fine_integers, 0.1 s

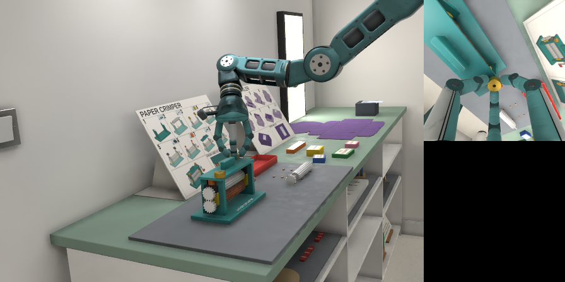R 570 -135 998, 0 0 -100, -2 -100 0, 25, tips 0 -21 152, 18 11 151, -18 10 152. Base. Camera 560 1089 1277, 6 -98 -19, -100 -4 -7
56977,-13506,99800,31400,-356,69,2487,0,-2060,15151,1836,1060,15149,-1766,1020,15167,0,0,0

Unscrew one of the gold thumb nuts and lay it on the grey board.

56975,-13505,99763,30522,-7350,-33,2534,0,-2100,15134,1848,1009,15143,-1745,1000,15154,2,0,1
